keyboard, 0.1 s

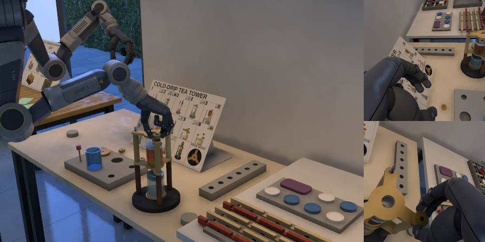R -86 504 1254, 0 100 1, 95 0 31, 19, tips 15 28 124, 24 63 126, 5 62 124, -10 43 56, -22 41 51. L -247 376 1696, -11 91 -41, -96 0 27, 32, tips 15 -24 124, 24 -70 125, 6 -70 125, -10 -40 66, -21 -39 60. Base. Camera 772, -1 35 94, 100 2 0

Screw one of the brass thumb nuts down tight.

R> e11 x15
